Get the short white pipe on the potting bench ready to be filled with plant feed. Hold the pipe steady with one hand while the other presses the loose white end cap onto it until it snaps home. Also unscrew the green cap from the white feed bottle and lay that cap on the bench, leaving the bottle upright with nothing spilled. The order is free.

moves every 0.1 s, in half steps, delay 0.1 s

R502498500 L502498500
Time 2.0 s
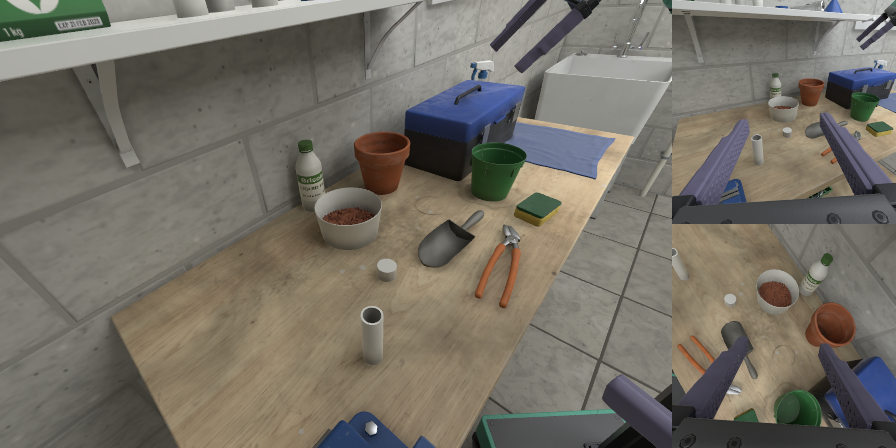C537 R574532399435575509489478597080e669531403 L546544269467514593593489534080e624578214

R494510493498498500500 L496508507498498499500
R484530483496496501500 L486522520493492498500
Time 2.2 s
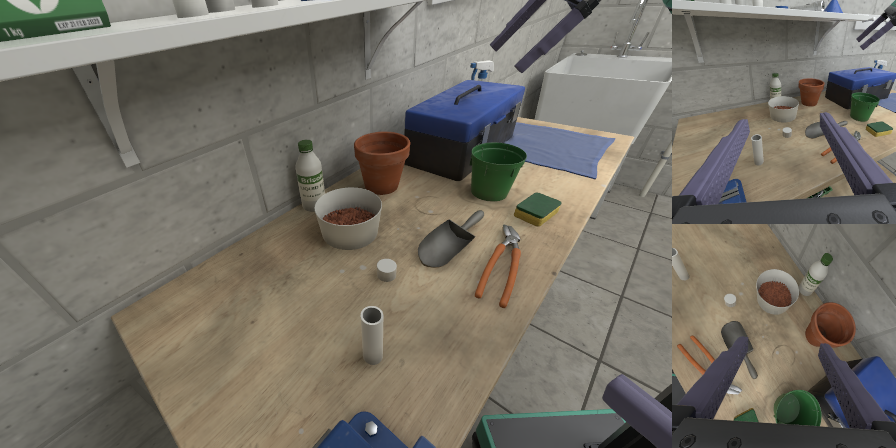C537 R574532399435575509489479597080e669531403 L546544269467515593593489534080e624578214

R469550477496494501500 L473536533488488495500
R458566471495492503500 L464548544486484493500
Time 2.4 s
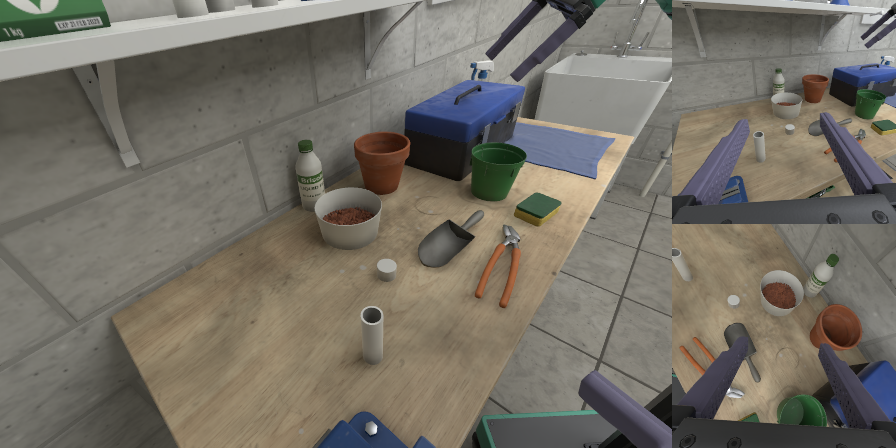C537 R571536397435575507487480597080e669531403 L544547272464518592592489538080e624578214

R450578465493490504500 L457556552484480492500
R449584461491488504500 L454562557481478490500
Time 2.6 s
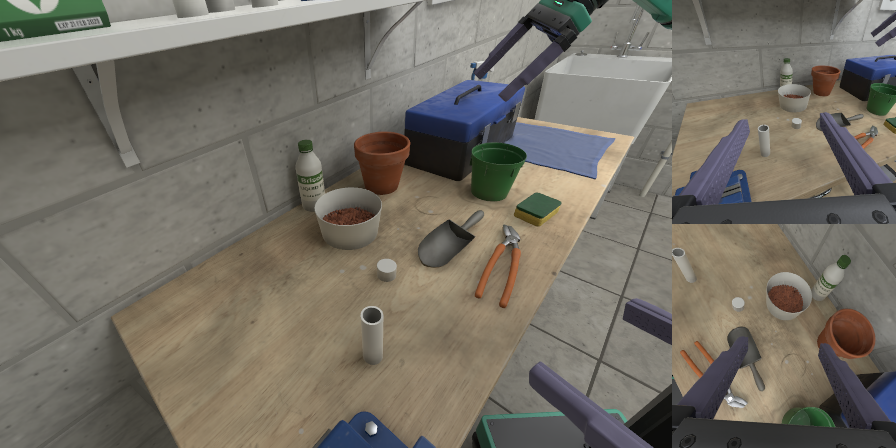C537 R566544394434575503484482597080e669532403 L540553278459524588589489544080e623578214

R449586459490488502500e479500514 L455564559481478490500
R446586458492488502500e464498521 L455564559481478490500
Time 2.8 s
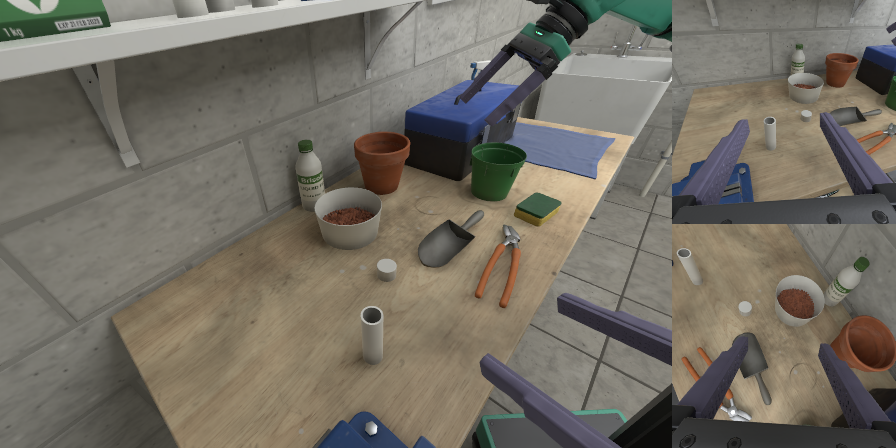C537 R560553389433574497480485597080e668532404 L534560284454532583585489552080e622578215

R446586458493490504500e458496523 L454566557481478490500e458504523
R447586460493490504500e452494524 L452566557481476490500e452508532
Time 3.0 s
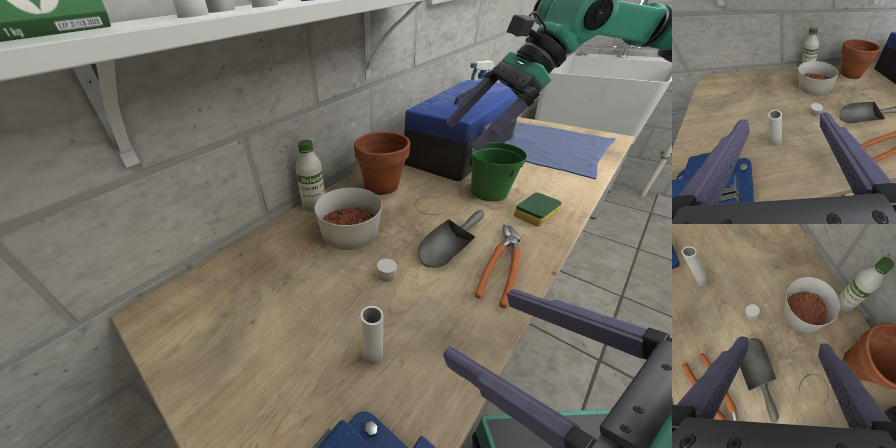C537 R554562385433574493476488596080e664532406 L529567290449539576580490559080e618577216

R449586459491488504500e442498525 L454564557481476490500e448508540
R449584459491488504500 L456562554479478491500e449506550
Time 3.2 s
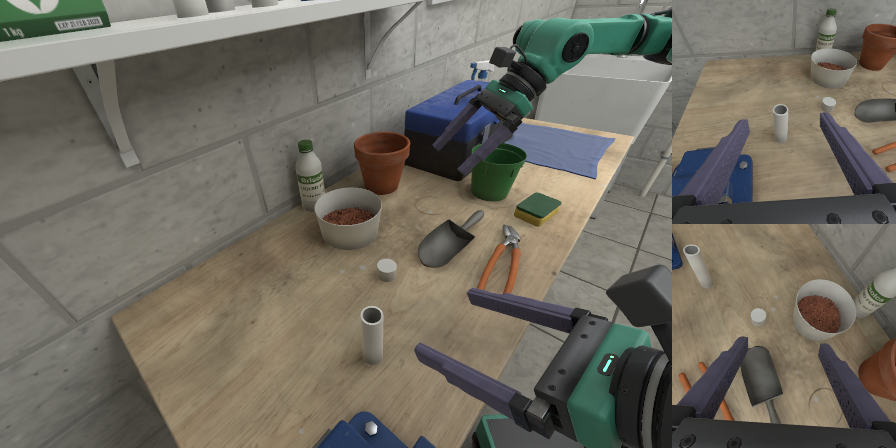C537 R548572381432573488472490596080e659531409 L524574297444546569574492566080e613578219

R449584459493490504500 L460560553481478490500
R449586459492490502500 L463554548483480490500
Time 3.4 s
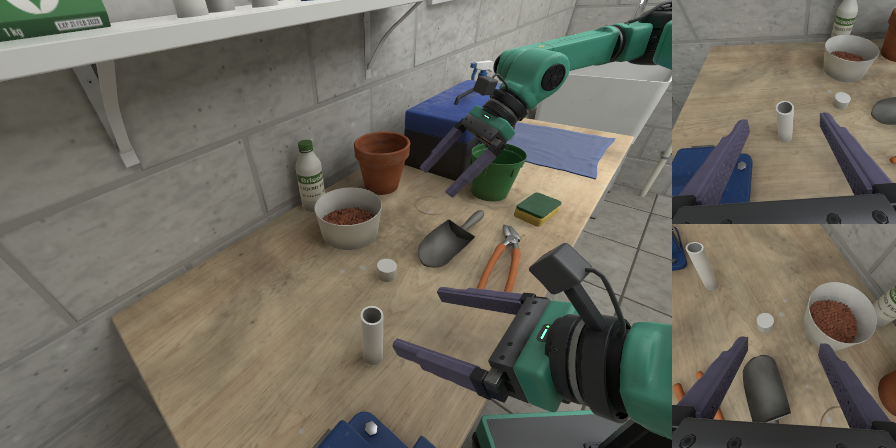C537 R542581377432571482468493595080e652531412 L519581303441553561569494572080e608579224

R449584461492490502500 L467546541485482491500
R452578463493490504500 L473538533488486493500
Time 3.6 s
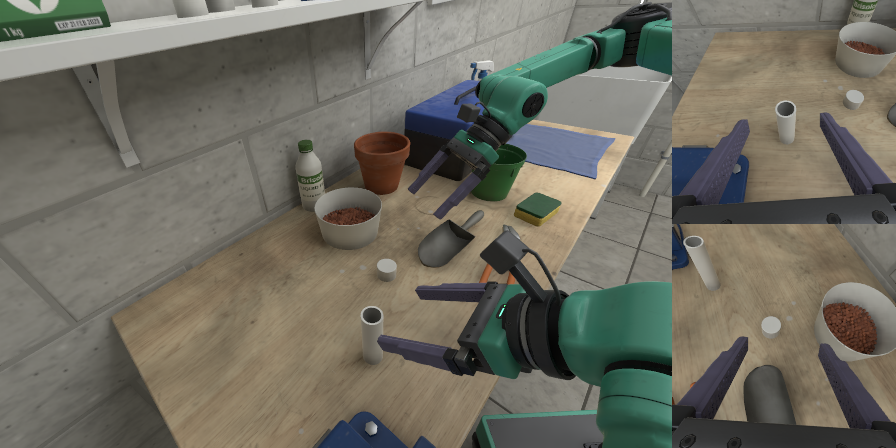C537 R536591373432570478465496593080e643530414 L515587308439559553563496577080e603580230

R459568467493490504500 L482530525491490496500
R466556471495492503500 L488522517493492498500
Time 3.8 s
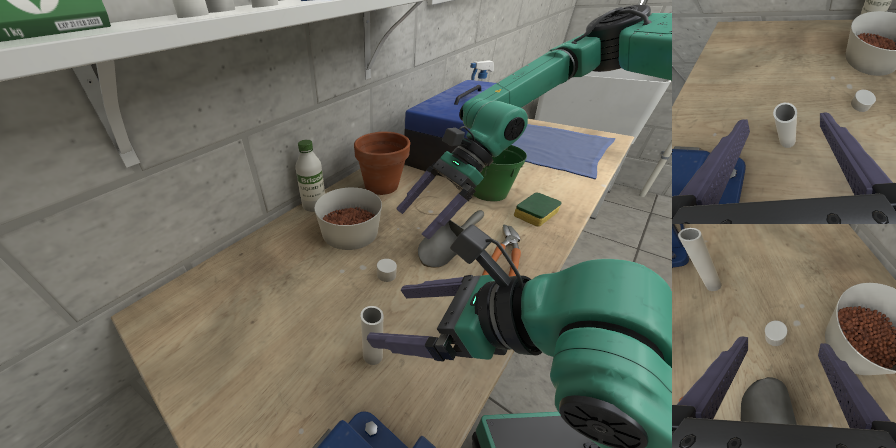C537 R531599369433569473461498592080e633531415 L512591312438562548560498580080e600579236

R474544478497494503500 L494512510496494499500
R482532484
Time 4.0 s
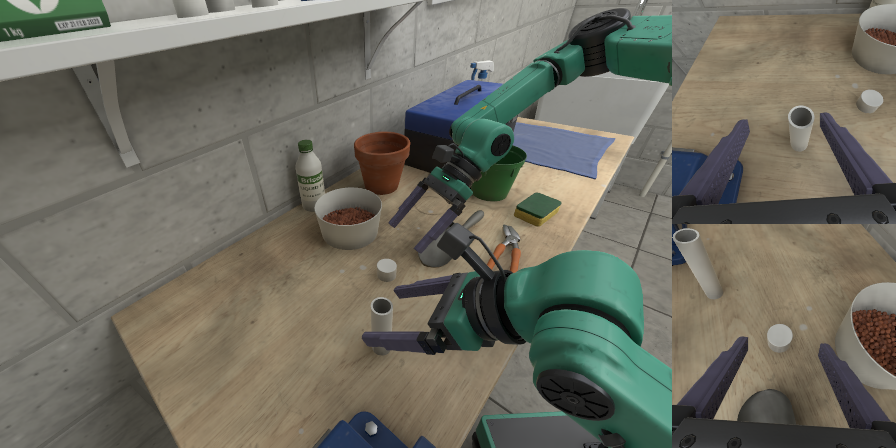C537 R527605366433568470458499591080e626532415 L511593314437564545557500582080e598579239

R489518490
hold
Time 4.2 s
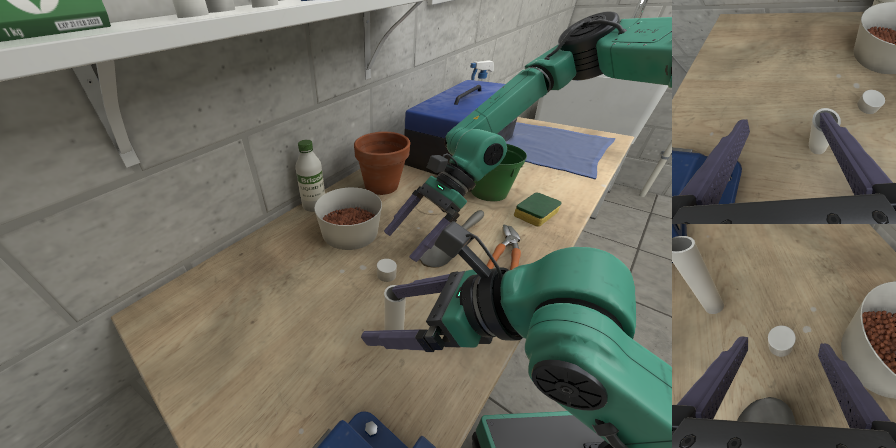C537 R525608365433567469458500591080e622533414 L511594314437564544557500582080e598579240

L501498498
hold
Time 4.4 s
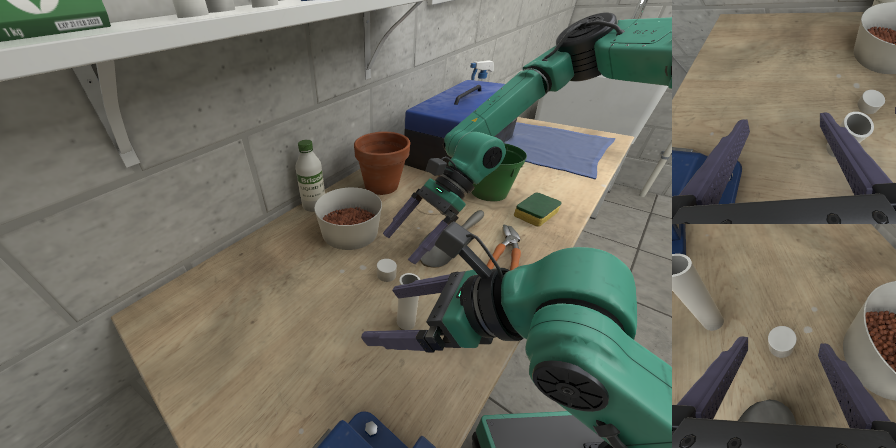C537 R525609365433567469458500591080e620534414 L511594314437564544557500582080e598579240

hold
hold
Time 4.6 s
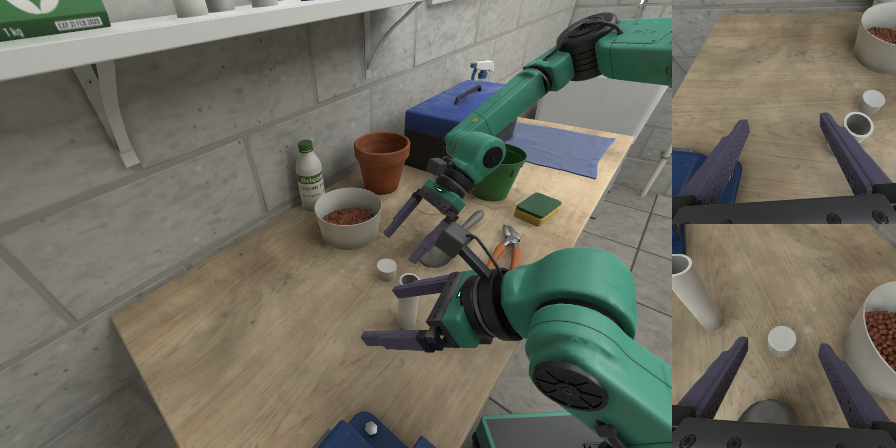C537 R525609365433567469458500591080e621534414 L511594314437564544557500582080e598579240

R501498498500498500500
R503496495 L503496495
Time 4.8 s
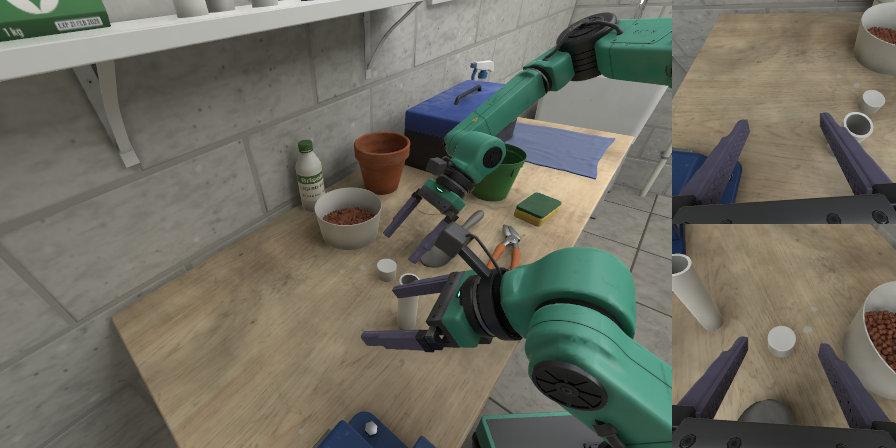C537 R525608365433567469458500591080e621534414 L511594314437564544557500582080e598579240

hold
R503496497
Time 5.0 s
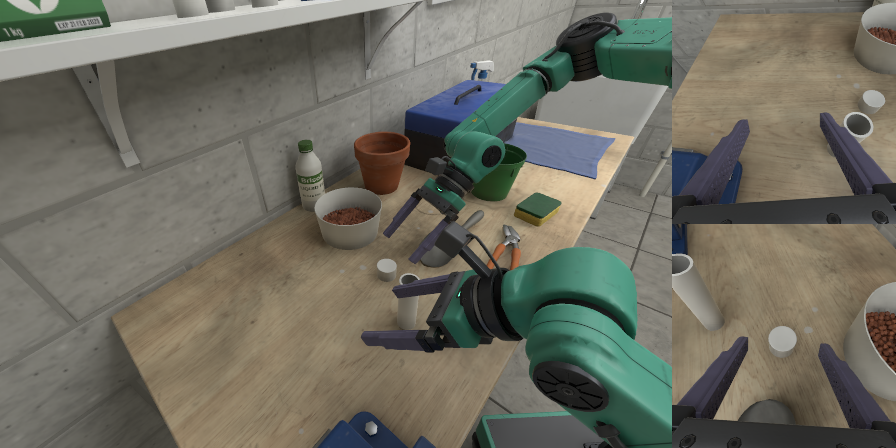C537 R525608364433567468457500590080e621534414 L511593314437564544557500582080e598579239

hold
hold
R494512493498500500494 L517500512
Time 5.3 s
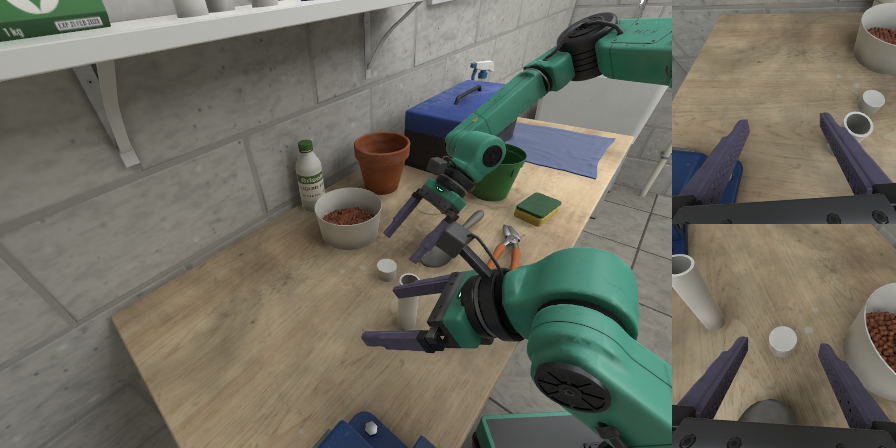C537 R525608364433567468457500590080e621534414 L511593314437564544557500582080e598579239

R485526489498502500487 L536500528
R480536486 L552498545500500498500
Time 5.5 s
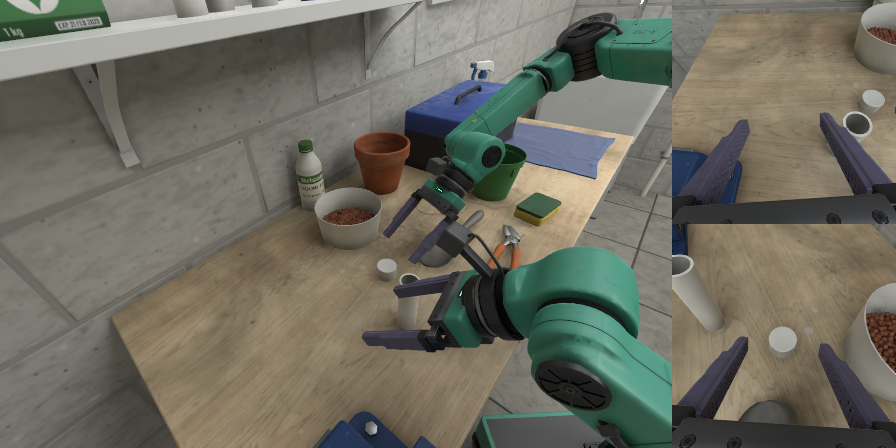C537 R524609364433567468457500590080e620534414 L512594315437564544557500582080e598580240

R480538486500500500487 L561500555500500498497
R480534486 L557516556
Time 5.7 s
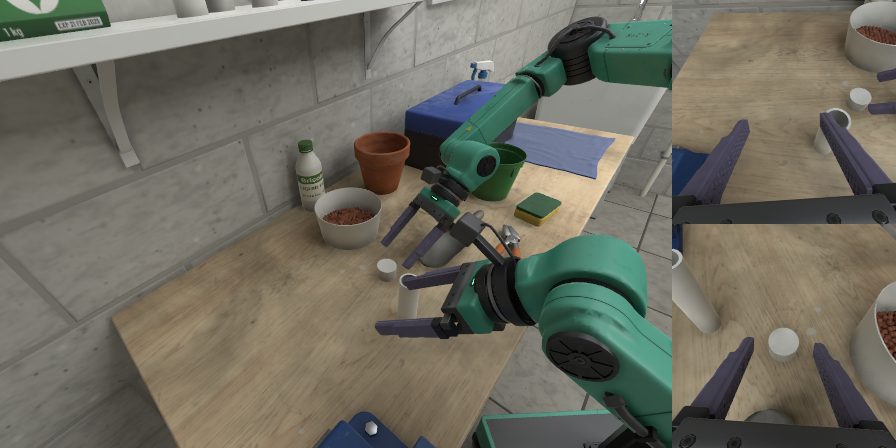C537 R522613363433567468458501591067e615535413 L517594319437564544557500582080e599581241

R481528488500500502497 L546536551500500500492e513512519
R484522492 L519554534e500502506
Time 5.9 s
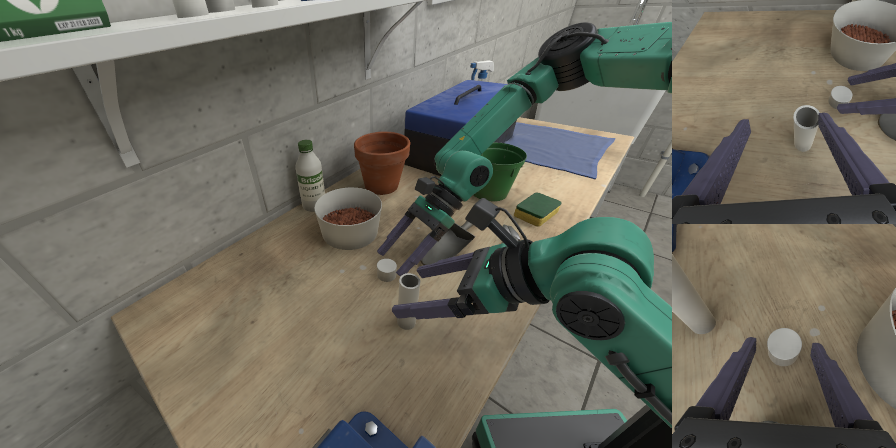C537 R519617361433567468457501590062e611537411 L523595326437565543557500582077e601582244

R488516493e475504490 L496564517500500500495e491494496
R494508493e482498492 L486560510e487490497
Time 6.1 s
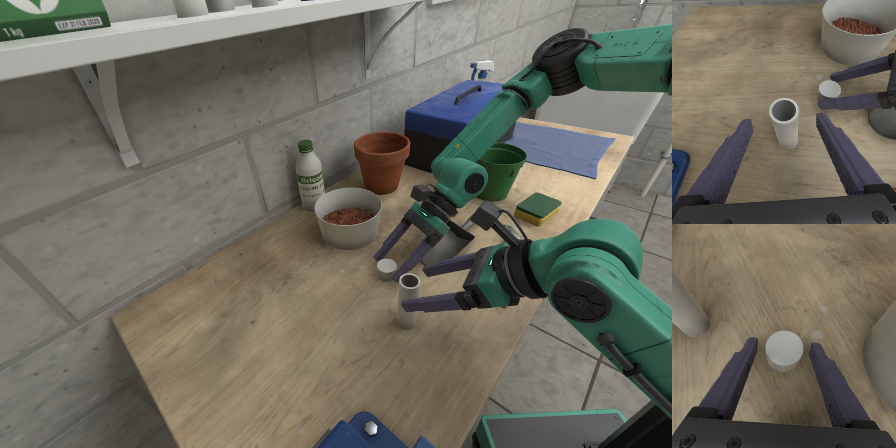C537 R517620361432566468457501590059e609539410 L526601330437565543557500582072e601583245

Re493498496 L483548506500500500496e485490499
L487536505e486494503
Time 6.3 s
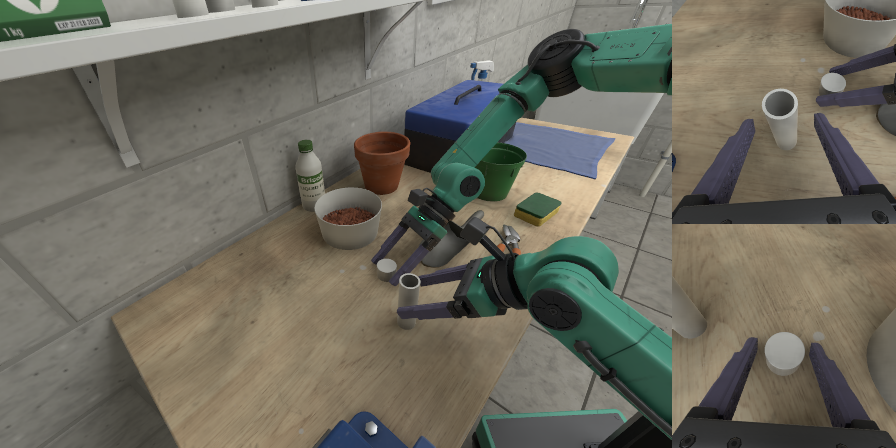C537 R516621360432566468457501590059e607538409 L524608332437565543557500582067e600582245

L491524506e489496505
L497512505
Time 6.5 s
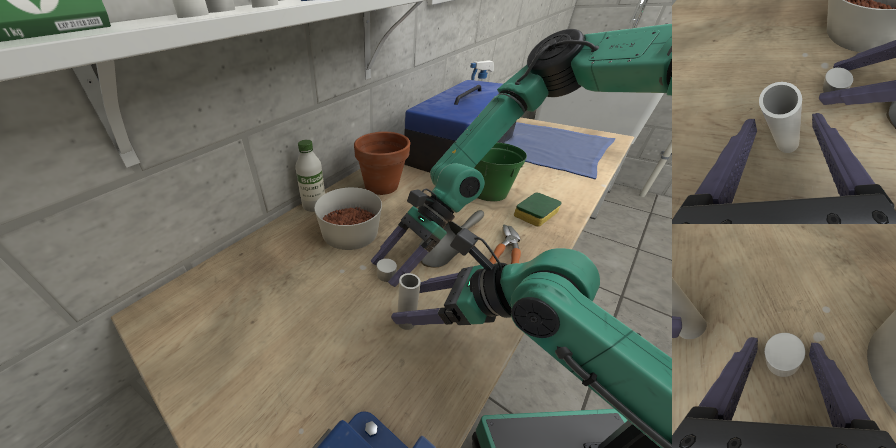C537 R516622360432566468457501590059e607538409 L522612332437565543556500583063e599581245

hold
hold
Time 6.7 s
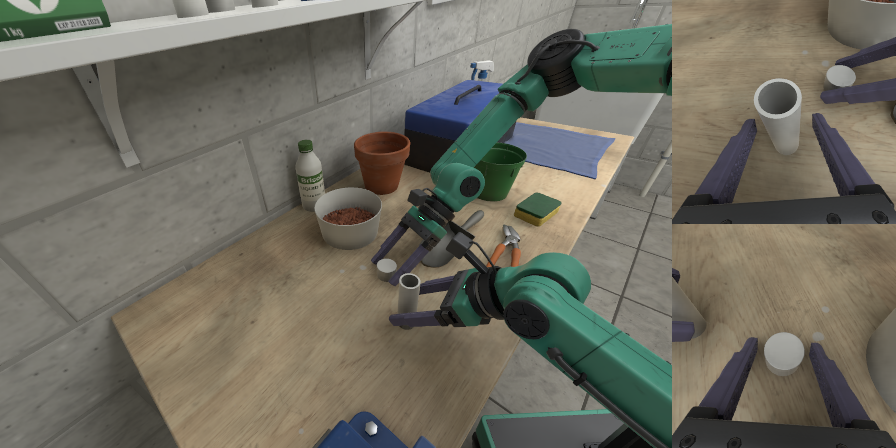C537 R516621360432566468457501591059e607538409 L522614333437565543557500582063e598581245

R503498497502500500460 L501496498500500500460
R501498498502500500460e498502499 L501498498500500500460
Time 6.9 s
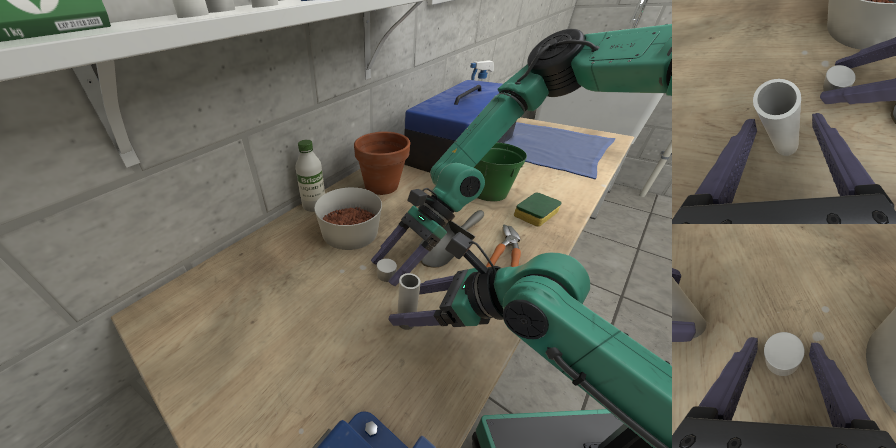C537 R516621360432566468457501591059e607538409 L522614333437565543557500582063e598581246

R501498498500500500460 L501498498500500500460
R502498500500502500460 L501498498500500500460
